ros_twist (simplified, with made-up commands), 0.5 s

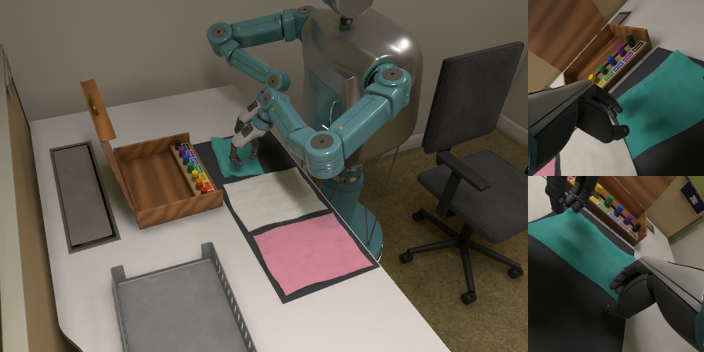R 359 -107 19, -8 2 -100, 98 -20 -8, 26, tips 15 26 124, 21 67 125, 4 67 125. L 445 44 57, -14 -3 -99, -99 7 14, 26, tips 15 -26 124, 21 -67 125, 4 -67 126. Base. Camera 917 1073 955, -35 -67 -65, -90 42 5

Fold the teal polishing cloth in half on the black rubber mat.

right_twist: {linear: {x: 0.001, y: 0.000, z: 0.000}, angular: {x: 0.00, y: 0.00, z: 0.00}}
right_gripper: {position: 0.011}
right_thumb: {thumb_x: 0.000, thumb_y: 0.013, thumb_z: 0.000}
right_index: {index_x: 0.000, index_y: 0.001, index_z: 0.001}
right_middle: {middle_x: 0.000, middle_y: -0.016, middle_z: 0.000}
left_twist: {linear: {x: 0.000, y: 0.000, z: 0.000}, angular: {x: 0.00, y: 0.00, z: 0.00}}
left_gripper: {position: 0.026}
left_thumb: {thumb_x: 0.000, thumb_y: 0.000, thumb_z: 0.000}
left_index: {index_x: 0.000, index_y: 0.000, index_z: 0.000}
left_middle: {middle_x: 0.000, middle_y: 0.000, middle_z: 0.000}
cmd_vel: {linear: {x: 0.000, y: 0.000}, angular: {z: 0.000}}
